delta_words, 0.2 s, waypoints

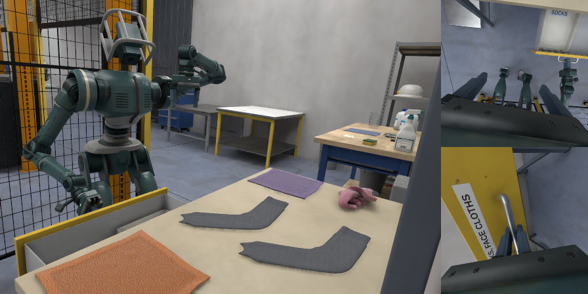R -372 527 874, 69 49 -53, -40 87 29, 12. L -142 117 1182, 0 100 0, -70 0 -71, 110. Base. Camera 568, 2 24 97, 100 -8 0

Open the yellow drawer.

R left 10 down 2 away 6 tipaway 0 close 11 L right 0 B500500500
